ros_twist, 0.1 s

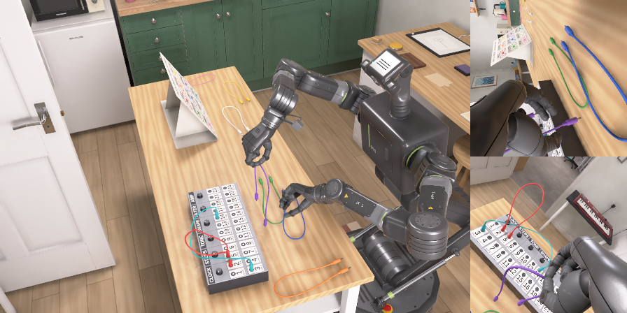R 573 31 288, -1 0 -100, 98 19 -1, 0, tips 18 40 107, 19 52 108, 7 45 63, -10 43 56, -22 41 51. L 494 70 94, 74 -6 -67, 8 100 0, 24, tips 15 -27 124, 24 -66 125, 6 -66 125, -10 -40 66, -22 -39 60. Base. Camera 915 1067 1213, -20 -75 -63, -95 30 -6

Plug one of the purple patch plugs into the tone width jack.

right_twist: {linear: {x: 0.000, y: 0.000, z: 0.000}, angular: {x: 0.00, y: 0.00, z: 0.00}}
right_gripper: {position: 0.001}
right_thumb: {thumb_x: 0.000, thumb_y: 0.000, thumb_z: 0.000}
right_index: {index_x: 0.000, index_y: 0.000, index_z: 0.000}
right_middle: {middle_x: 0.000, middle_y: 0.000, middle_z: 0.000}
right_ring: {ring_x: 0.000, ring_y: 0.000, ring_z: 0.000}
right_little: {little_x: 0.000, little_y: 0.000, little_z: 0.000}
left_twist: {linear: {x: 0.000, y: 0.000, z: 0.000}, angular: {x: 0.00, y: 0.00, z: 0.00}}
left_gripper: {position: 0.024}
left_thumb: {thumb_x: 0.000, thumb_y: 0.000, thumb_z: 0.000}
left_index: {index_x: 0.000, index_y: 0.000, index_z: 0.000}
left_middle: {middle_x: 0.000, middle_y: 0.000, middle_z: 0.000}
left_ring: {ring_x: 0.000, ring_y: 0.000, ring_z: 0.000}
left_little: {little_x: 0.000, little_y: 0.000, little_z: 0.000}
cmd_vel: {linear: {x: 0.000, y: 0.000}, angular: {z: 0.00}}
